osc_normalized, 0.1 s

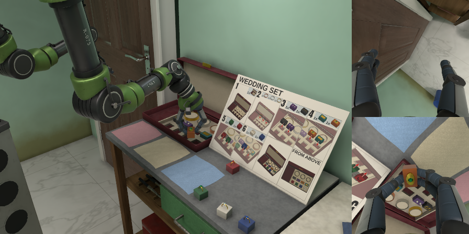R 507 -292 890, 0 0 -100, -45 89 0, 23, tips 0 -20 145, 12 20 146, -12 20 147. L 597 221 955, 48 0 -88, -88 0 -48, 126, tips 0 75 145, 12 -74 147, -12 -74 147. Camera -424 -798 1514, 75 46 -47, 51 -86 -4

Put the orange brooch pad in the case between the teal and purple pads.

[0.053, 0.020, -0.002, 0.000, 0.003, 0.120, 0.87, 0.000, 0.000, 0.000, 0.000, 0.000, 0.000, 0.000, 0.000, 0.000, 0.000, 0.000, 0.000, 0.000, 0.000, 0.000, -1.00, 0.000, 0.000, 0.000, 0.000, 0.000, 0.000, 0.000, 0.000, 0.000]
